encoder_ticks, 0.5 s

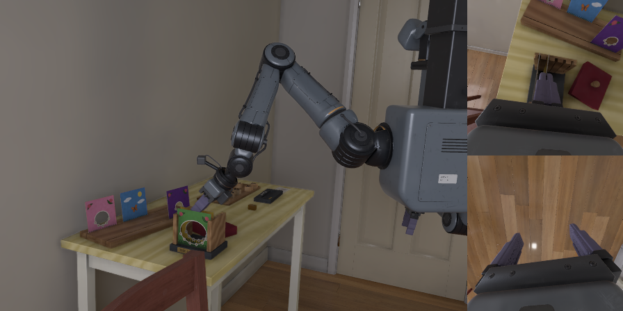R joints 29 -4 6 74 11 -101 93, 595 -243 706, 5 14 -99, 95 -30 0, 94. L joints 142 30 87 135 56 -24 -24, 127 674 930, 32 56 -77, 86 -50 -1, 1. Torso joints 386. Base. Camera -1152 715 1338, 98 -11 -19, -10 -99 4
2374,2008,2118,2895,2177,901,3104,94,3665,2392,3044,3586,2681,1772,1771,1,386,0,0,2048

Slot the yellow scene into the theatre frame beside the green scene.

2374,2008,2118,2895,2177,901,3104,94,3665,2388,3041,3587,2682,1776,1772,10,386,0,0,2048
